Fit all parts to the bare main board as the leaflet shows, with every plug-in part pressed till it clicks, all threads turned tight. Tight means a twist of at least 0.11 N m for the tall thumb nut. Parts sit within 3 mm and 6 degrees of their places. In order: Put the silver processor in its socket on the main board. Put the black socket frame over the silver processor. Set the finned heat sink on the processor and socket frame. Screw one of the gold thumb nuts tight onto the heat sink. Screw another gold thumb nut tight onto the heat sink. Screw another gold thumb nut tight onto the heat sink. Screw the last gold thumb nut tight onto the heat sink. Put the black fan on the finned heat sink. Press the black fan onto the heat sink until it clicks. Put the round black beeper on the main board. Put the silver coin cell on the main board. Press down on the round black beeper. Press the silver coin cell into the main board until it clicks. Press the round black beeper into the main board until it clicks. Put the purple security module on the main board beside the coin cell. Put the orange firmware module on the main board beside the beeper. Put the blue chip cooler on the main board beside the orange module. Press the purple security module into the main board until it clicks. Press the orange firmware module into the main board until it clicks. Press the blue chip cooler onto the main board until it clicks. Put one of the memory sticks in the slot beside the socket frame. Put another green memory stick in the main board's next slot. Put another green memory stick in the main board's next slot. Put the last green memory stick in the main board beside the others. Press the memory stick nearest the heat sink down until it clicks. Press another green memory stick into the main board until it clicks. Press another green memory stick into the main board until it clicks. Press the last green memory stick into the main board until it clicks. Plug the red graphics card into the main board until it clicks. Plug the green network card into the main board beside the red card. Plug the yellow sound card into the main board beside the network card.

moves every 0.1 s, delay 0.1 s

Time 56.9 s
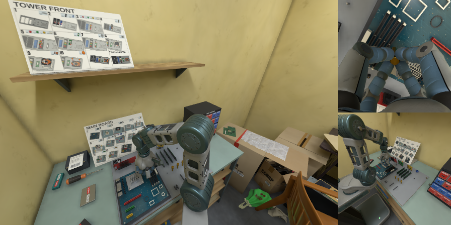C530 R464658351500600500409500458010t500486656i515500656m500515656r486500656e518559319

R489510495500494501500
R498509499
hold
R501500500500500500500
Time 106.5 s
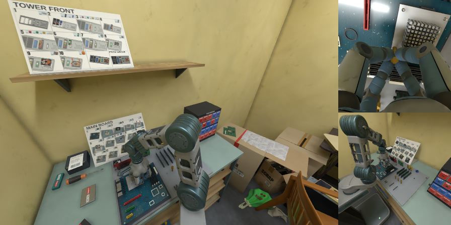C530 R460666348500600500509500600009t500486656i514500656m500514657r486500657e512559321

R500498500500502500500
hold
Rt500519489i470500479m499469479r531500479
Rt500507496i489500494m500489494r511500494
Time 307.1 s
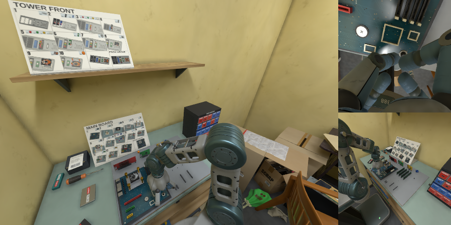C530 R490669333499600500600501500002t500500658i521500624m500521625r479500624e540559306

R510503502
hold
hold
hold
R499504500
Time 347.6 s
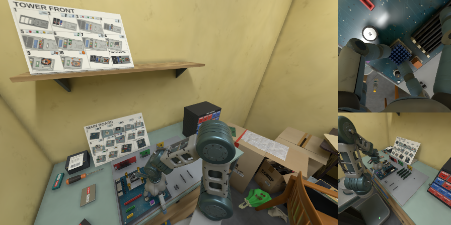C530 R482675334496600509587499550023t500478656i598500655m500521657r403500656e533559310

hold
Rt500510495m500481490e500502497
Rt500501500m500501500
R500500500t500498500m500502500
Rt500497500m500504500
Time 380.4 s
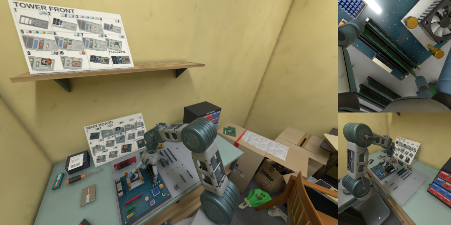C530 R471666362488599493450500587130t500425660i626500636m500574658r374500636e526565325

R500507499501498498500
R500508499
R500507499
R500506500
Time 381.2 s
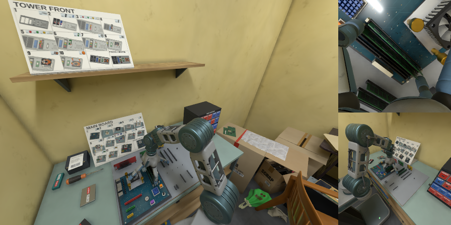C530 R471670361489599494449500586130t500425660i626500636m500574658r374500636e524566327

hold
hold
hold
Rt500490496m500509500
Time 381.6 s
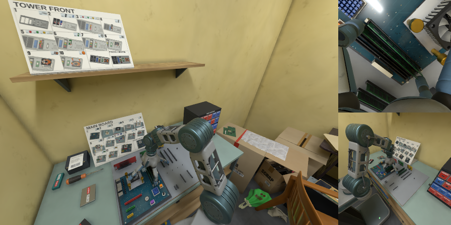C530 R470670361489599494449500586130t500424660i626500636m500574658r374500636e523566327

Rt500485494m500510500
Rt500484492m500510499
Rt500498499m500504499
Rt500506503m500500499
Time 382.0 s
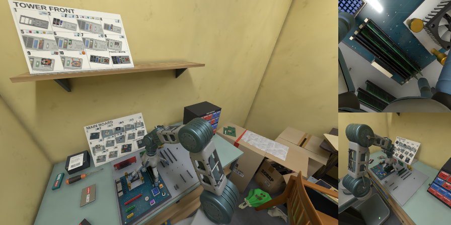C530 R470670361489599494449500586154t500410653i626500636m500583658r374500636e523566327

Rt500509504m500498500
Rm500498500
Rt500503501
hold
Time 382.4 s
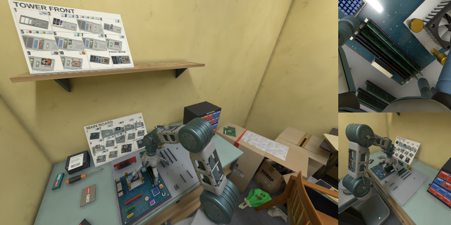C530 R470670361489599494449500586144t500419657i626500636m500581657r374500636e523566327

hold
R501492501
R502485503
R508482514
R515483528
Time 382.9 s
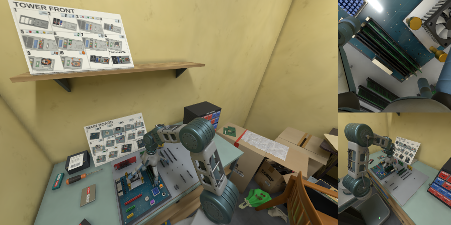C530 R471666362489599494448500586143t500419657i626500636m500581657r374500636e525565326

R522490540499501500500
R526496547
R527500550500501501500
R527500549500501501500e508515525
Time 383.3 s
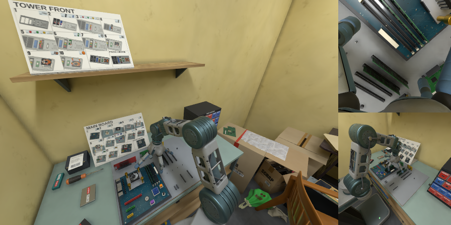C530 R481663380489599493449501586143t500419657i626500636m500581657r374500636e528568334

R525501544
R521503536500501500500
R511508522
R504512509
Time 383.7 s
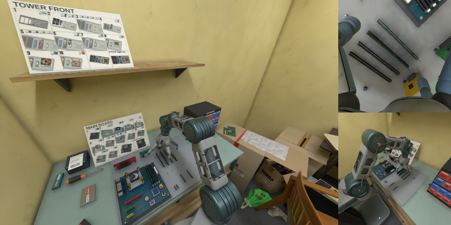C530 R491663397488599492450501587143t500419657i626500636m500581657r374500636e530574344

R500509502
hold
hold
hold
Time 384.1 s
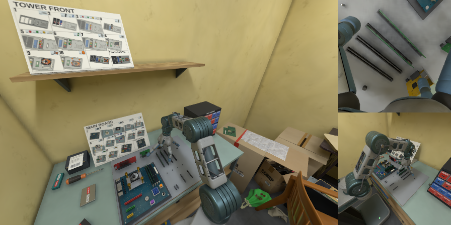C530 R491666398488599493450500587143t500419657i626500636m500581657r374500636e530574344

R499506498503500496500
R498513496505500493500
R497515496504500494500
R498515498503500496500
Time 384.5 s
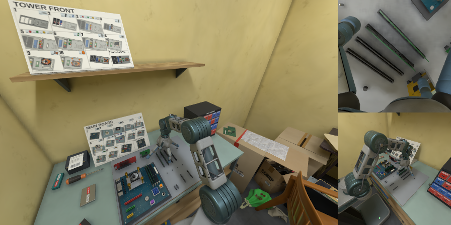C530 R491671397495600497450500587143t500419657i626500636m500581657r374500636e527574343

R500514499
R500511499
R500506500
hold
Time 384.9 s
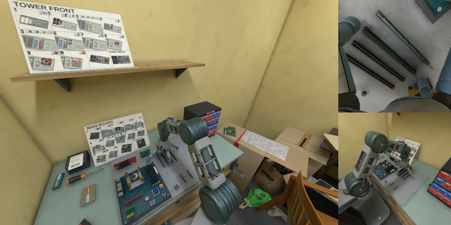C530 R490675397496600498450500587143t500419657i626500636m500581657r374500636e525575343

hold
hold
Rt500506500m500493500
hold
hold
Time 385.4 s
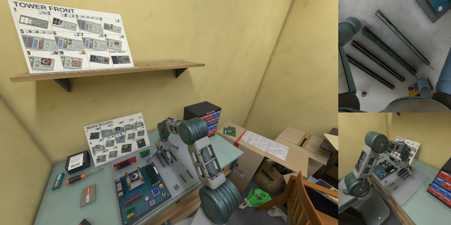C530 R490675397496600499450499587134t500424657i626500636m500577657r374500636e525576343

hold
Rt500501500
Rt500502500m500498500
hold
Rt500503501m500497501
hold
Rm500496501
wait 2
R500495500
R500490499
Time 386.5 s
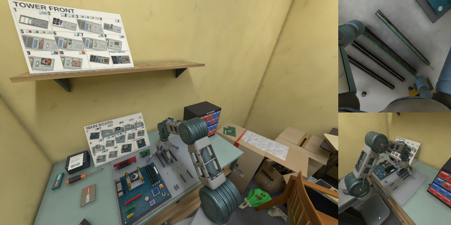C530 R490675397496600499450499587130t500426658i626500636m500575658r374500636e525575343

R500483499
R499478498
R495475491499500501500
R490476480
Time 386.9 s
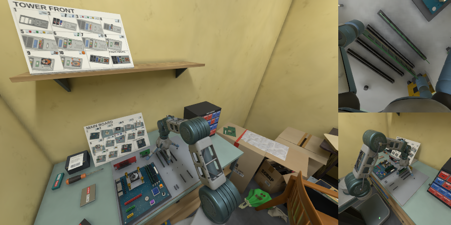C530 R490667396496600499450499587130t500426658i626500636m500575658r374500636e527572340

R483485466498500502500
R479494457498500503500
R477500453497499504500
R477500453497499504500
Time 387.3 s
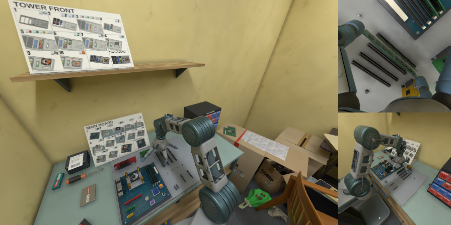C530 R483662381493600497450499587130t500426658i626500636m500575658r374500636e528567331

R478501457497500503500e502497483
R482502464498500503500
R490507478
R495511491
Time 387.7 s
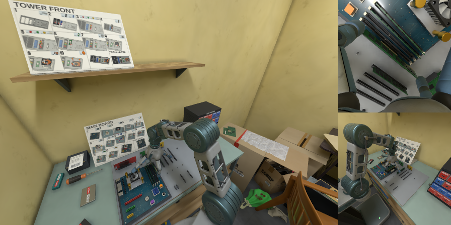C530 R475663366489599494450500587130t500426658i626500636m500575658r374500636e528566325

R498509498
R500503500499500501500
hold
hold
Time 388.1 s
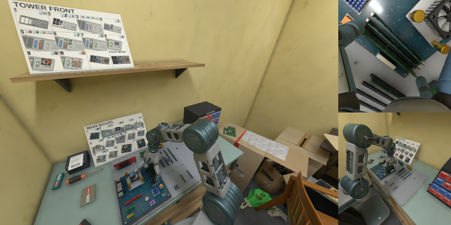C530 R473666363488599493450500587130t500426658i626500636m500575658r374500636e527566325

R500504500501499499500
R500508499501499498500
R500509499501500498500
R500507499
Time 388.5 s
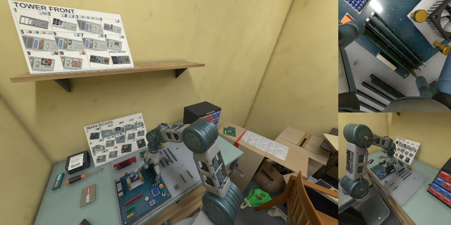C530 R473668363489599494449500586130t500426658i626500636m500575658r374500636e526567326

R500506499
R500506499
hold
hold
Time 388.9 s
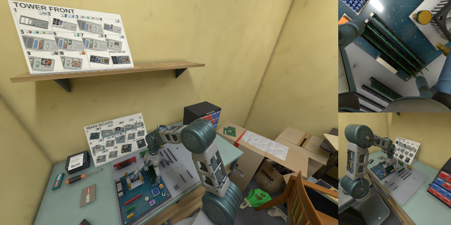C530 R473670363490599494450500586130t500426658i626500636m500575658r374500636e525567326

hold
Rt500494500m500505500
Rt500490500m500509500
Rt500488500
Rt500496500m500504500
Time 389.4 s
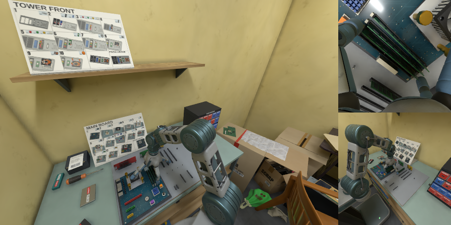C530 R473671363490599494450500586143t500418658i626500636m500580658r374500636e525567326

Rt500502500m500499500
Rt500505500
hold
hold
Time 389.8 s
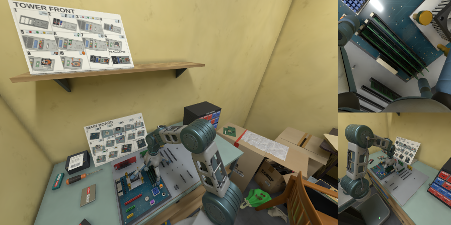C530 R473671363490599494450500586145t500418658i626500636m500582658r374500636e525567326

hold
hold
R500492501
R501484505
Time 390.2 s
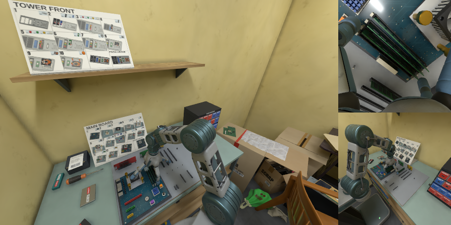C530 R474670363490599494450500586142t500419658i626500636m500581658r374500636e526567326

R506481518
R511484533
R515490546499500501500
R517497552
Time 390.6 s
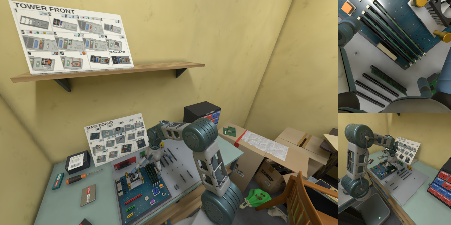C530 R476664370489599494450500586142t500419658i626500636m500581658r374500636e527566328

R516500551499501501500
R514502544
R509508527
R504513511
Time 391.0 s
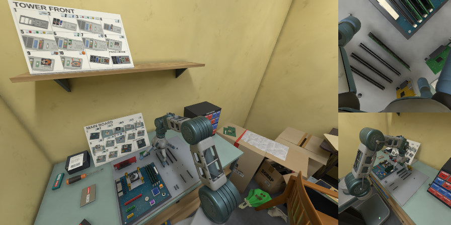C530 R483663392488599492450501587142t500419658i626500636m500581658r374500636e527573342

R500509502
R499503500
hold
hold
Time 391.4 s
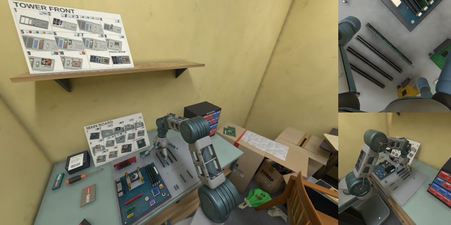C530 R483667394488599493450500587142t500419658i626500636m500581658r374500636e526573343

R498506498503500496500
R497513496505500493500
R497516496504499493500
R499515498502500496500
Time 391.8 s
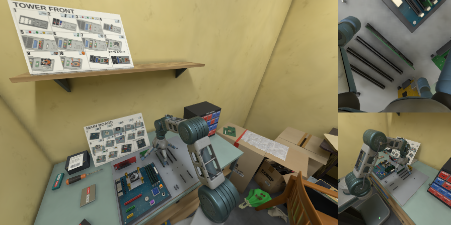C530 R483669393493600496450500587142t500419658i626500636m500581658r374500636e524573342

R500514499
R500511499
R500506500
hold
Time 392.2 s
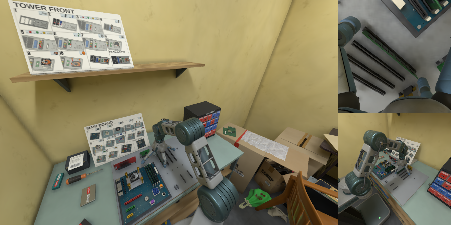C530 R483675392496600498450500587142t500419658i626500636m500581658r374500636e521575342

hold
hold
Rt500506500m500494500
hold
hold
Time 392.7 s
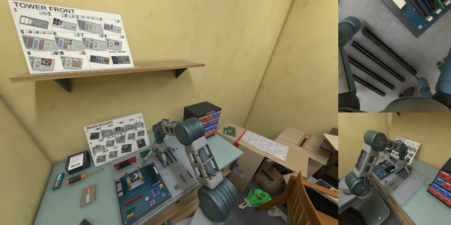C530 R483676392496600498450500587141t500420658i626500636m500580658r374500636e521575342

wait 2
Rt500501499m500498499
Rt500502499m500497499
Rt500503498m500496499
Rm500496500
Rt500503500m500495501
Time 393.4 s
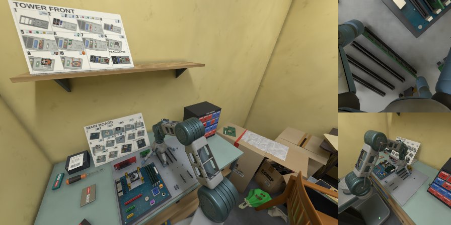C530 R483676392496600498450500587130t500426656i626500636m500575657r374500636e521575342

Rt500502502
Rt500502503m500495502
R500499500
R500495500
R500490500e503500497
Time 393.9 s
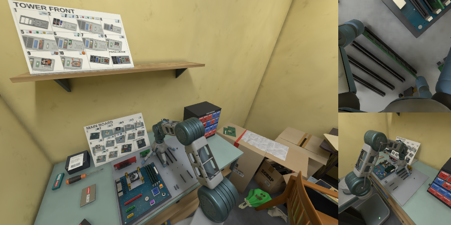C530 R483676392496600498450500587130t500425658i626500636m500574658r374500636e521575342

R500484499
R499481496
R495484483499499501500
R492489468498499503500
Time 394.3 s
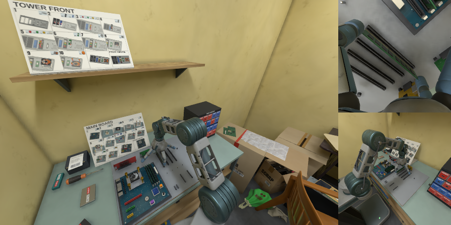C530 R482669391496600498450500587130t500425658i626500636m500574658r374500636e523572338

R491490457498500504500
R490489453497500504500
R490490456497500504500
R491494463497500504500
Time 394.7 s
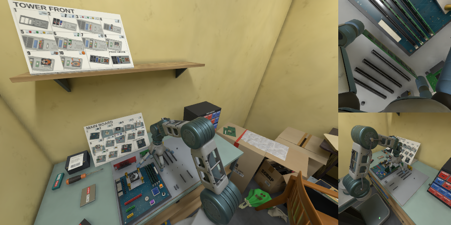C530 R478664373491599495450500587130t500425658i626500636m500574658r374500636e528566328

R495502477
R498509490
R500509498
hold
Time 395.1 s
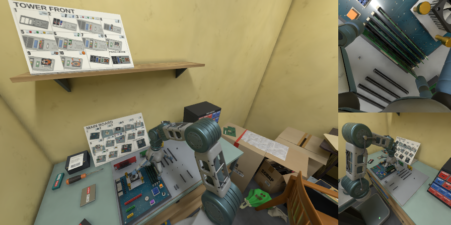C530 R476666364488599493450500587130t500425658i626500636m500574658r374500636e528565325

R500500500
hold
hold
R500504500
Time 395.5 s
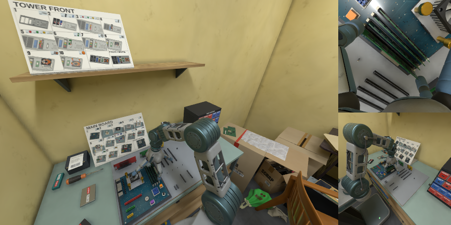C530 R476666365488599493450500587130t500425658i626500636m500574658r374500636e528565326

R500507500499500500500
R500508500
R500507501
R500506500
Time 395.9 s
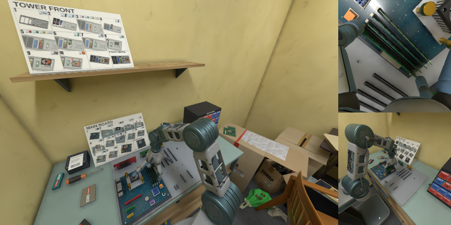C530 R476669364488599492450501587130t500425658i626500636m500574658r374500636e528566327

R500506500
hold
hold
hold
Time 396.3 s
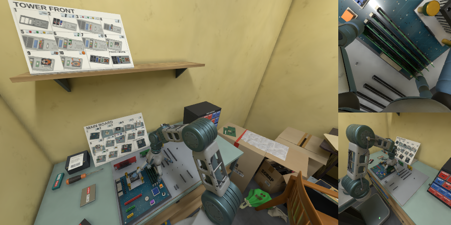C530 R476670365488599492450501587130t500425658i626500636m500574658r374500636e527567328

R500498500
R500496500
R500495500
R500495500
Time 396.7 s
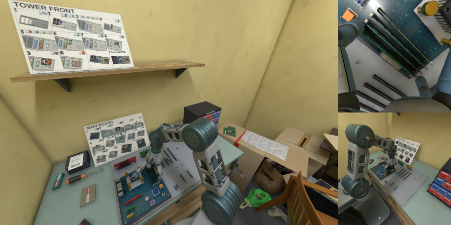C530 R476669365488599492450501587130t500425658i626500636m500574658r374500636e527566327

R500496500
hold
hold
hold
R500503500
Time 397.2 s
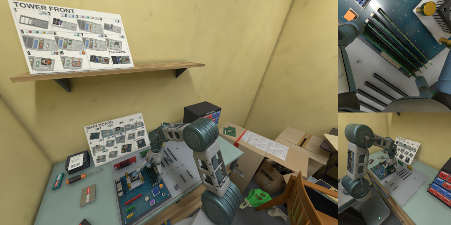C530 R476668365488599492450501587130t500425658i626500636m500574658r374500636e528566327

R500505500501499499500
R500506500
R500506499
hold
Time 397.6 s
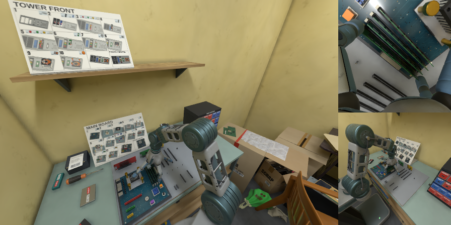C530 R476671365489599493449501586130t500425658i626500636m500574658r374500636e526566327

R500501500
hold
hold
Rt500496500m500509500
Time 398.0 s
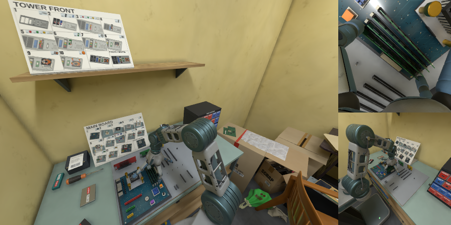C530 R476671364489599493449501586130t500425658i626500636m500574658r374500636e526567327

Rt500494500m500510499
Rt500493500m500510499
Rt500497500m500504500
Rt500500499m500499500
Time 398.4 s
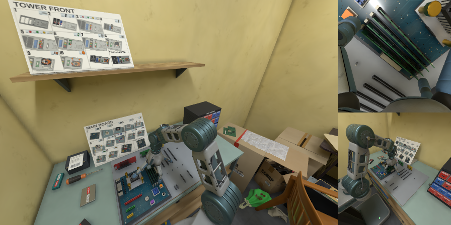C530 R476671365489599493449501586147t500418658i626500636m500584657r374500636e526567327

hold
hold
hold
hold
R500493500
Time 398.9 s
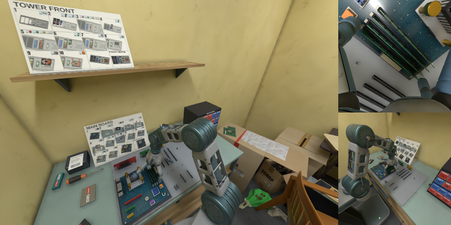C530 R476671364489599493449501586143t500419657i626500636m500581658r374500636e526567327

R500486500
R500482500
R500481500
R500488500
